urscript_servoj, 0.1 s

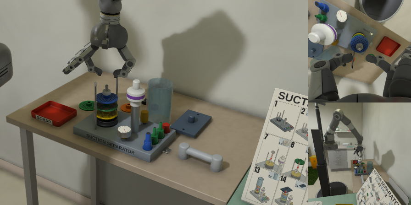R joints 72 45 49 118 -62 49 -101, 460 -233 199, 0 3 -100, -14 99 3, 34, tips 0 -30 158, 30 124 158, 0 27 160, -30 125 157. Torso joints 929. Base. Camera -742 -644 782, 86 18 -47, 24 -97 6
servoj([1.2513, 0.7786, 0.8535, 2.0624, -1.0887, 0.8512, -1.7685])
rq_move(198)
set_thumb([0.000, -0.030, 0.158])
set_index([0.030, 0.124, 0.158])
set_middle([0.000, 0.027, 0.160])
set_ring([-0.030, 0.125, 0.157])
set_torso([0.929])
set_base([0.000, 0.000, 0.0000])

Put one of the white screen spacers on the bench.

servoj([1.2353, 0.8152, 0.8169, 2.0758, -1.1376, 0.8085, -1.8011])
rq_move(197)
set_thumb([0.000, -0.031, 0.158])
set_base([0.000, 0.000, -0.0001])
